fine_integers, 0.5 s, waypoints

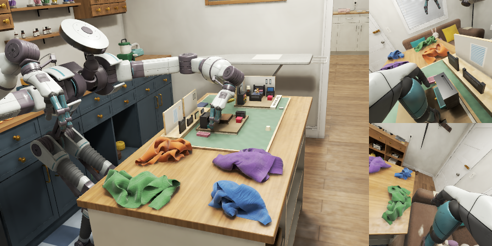R 523 -605 300, 1 1 -100, 93 -36 1, 119, tips 21 -14 152, 30 130 154, 6 130 155. L 790 128 53, -21 -3 -98, -6 100 -2, 47, tips 21 -11 153, 21 -104 155, 9 -54 92. Base. Camera 1431 -1428 670, -43 83 -34, 90 44 -7
52324,-60453,30011,25880,17786,169,11900,2134,-1357,15192,2993,12957,15361,577,13025,15452,79008,12789,5263,908,-29262,332,4737,2136,-1103,15339,2122,-10366,15484,865,-5393,9240,0,0,0

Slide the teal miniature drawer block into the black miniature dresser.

52331,-60495,29987,25885,17792,178,11900,2125,-1353,15192,2996,12954,15362,572,13023,15453,80338,9046,4982,905,-29297,308,4632,2133,-1184,15339,2116,-10357,15487,867,-5391,9248,4,-15,-1
